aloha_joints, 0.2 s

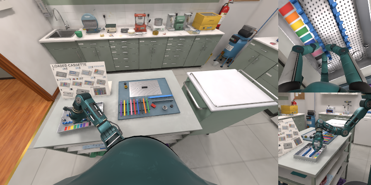R joints -46 32 85 44 -103 102, 371 415 34, 9 16 -98, 72 -70 -5, 24, tips 0 -24 153, 9 5 153, -22 13 154. Torso joints 664. Base. Camera 105 4 693, 63 2 -78, 3 -100 0
[-0.795, 0.564, 1.483, 0.770, -1.790, 1.784, 0.16, 0.000, -0.024, 0.153, 0.009, 0.005, 0.153, -0.022, 0.013, 0.154, 0.664, 0.000, 0.000, 0.000]

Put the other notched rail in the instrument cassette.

[-0.801, 0.560, 1.484, 0.759, -1.780, 1.773, 0.05, 0.000, -0.024, 0.152, 0.002, 0.001, 0.148, -0.020, 0.011, 0.153, 0.664, 0.000, 0.000, 0.000]
